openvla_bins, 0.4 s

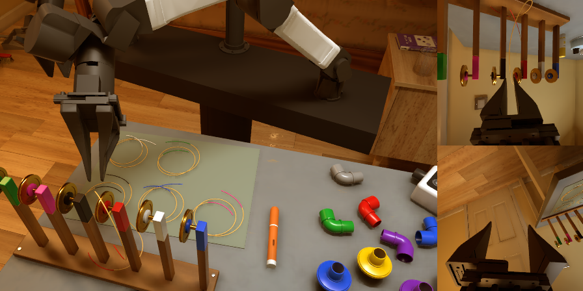R -401 -183 926, -15 99 1, 78 13 -61, 75. L -181 41 545, 7 94 -33, 99 -2 17, 15. Camera 1399, 0 -72 -70

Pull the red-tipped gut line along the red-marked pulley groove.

128 128 128 128 128 128 255 127 135 127 129 129 129 51
